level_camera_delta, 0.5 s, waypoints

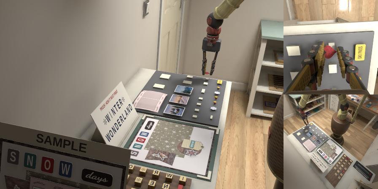R 386 664 1616, 0 100 0, 95 0 -31, 26. Base. Camera 729, 2 45 89, 100 -4 0

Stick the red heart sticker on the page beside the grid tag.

R451490319500499499496 B500500500
